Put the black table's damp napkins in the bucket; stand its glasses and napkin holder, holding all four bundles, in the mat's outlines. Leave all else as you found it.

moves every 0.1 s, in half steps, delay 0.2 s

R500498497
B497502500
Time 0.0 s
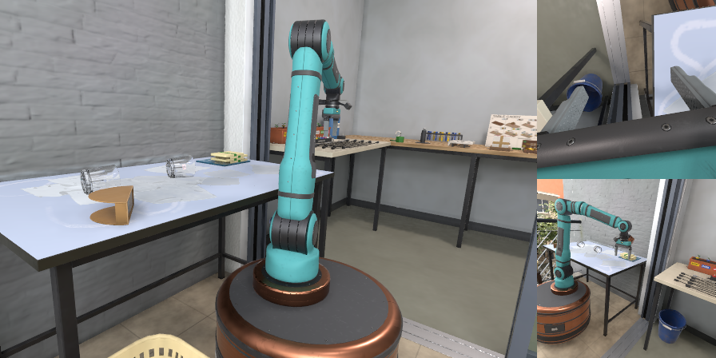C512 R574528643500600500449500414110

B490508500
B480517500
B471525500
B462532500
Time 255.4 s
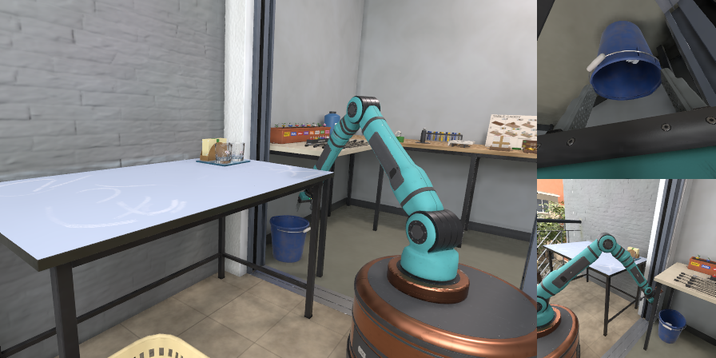C512 R560647726484589543407500464087

R547446378486500495500
R547446378486500495503
R545448380488500497500
R543450384489500496500
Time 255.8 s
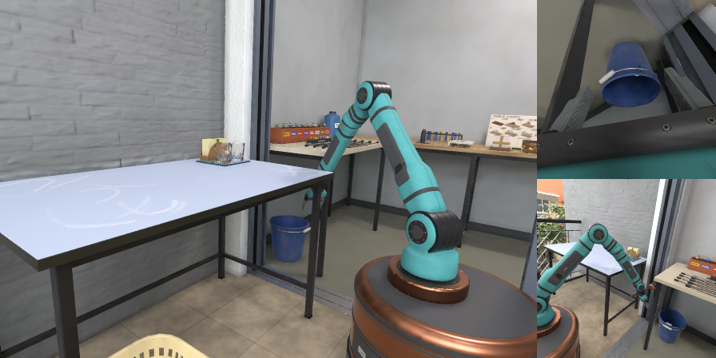C512 R568638704486592537407500464095

R538458400489500496500
R530466423
R517480455493500498500
R509490478496500498503
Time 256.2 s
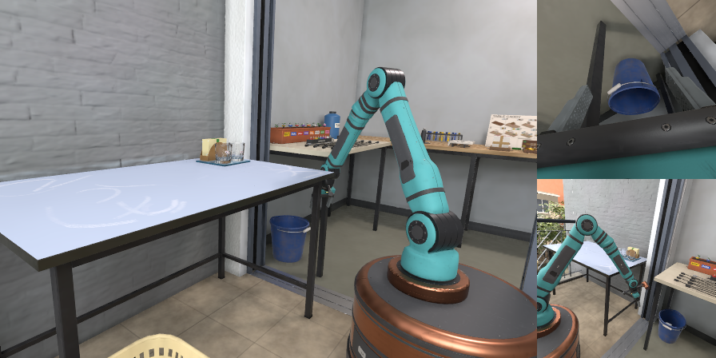C512 R576630684488594532407500464098

hold
R500496500500500500500
hold
hold
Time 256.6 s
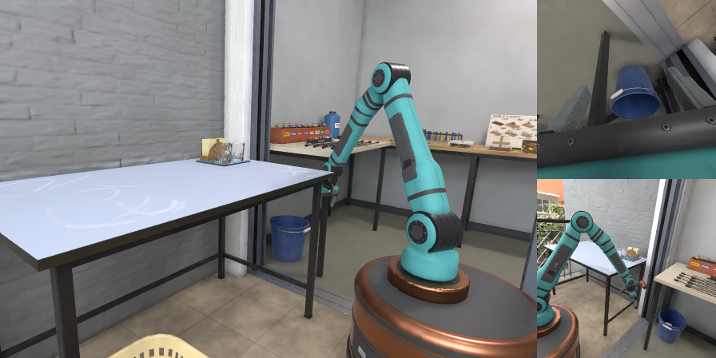C512 R578627678489595529407500464101

hold
hold
hold
hold
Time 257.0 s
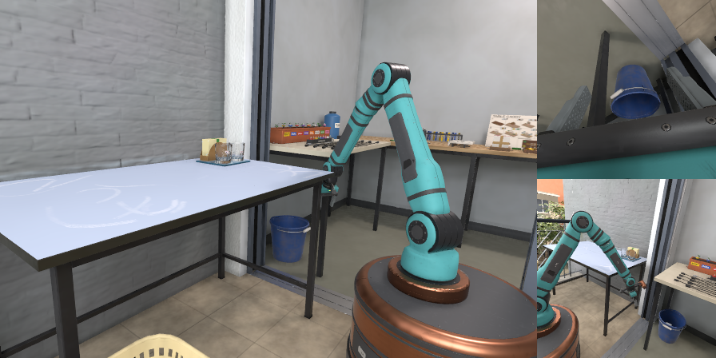C512 R578627679489595529407500464101

hold
hold
hold
hold
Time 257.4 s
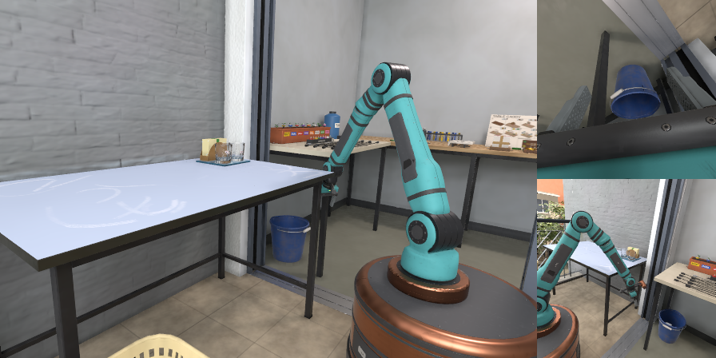C512 R578627679489595529407500464101

done
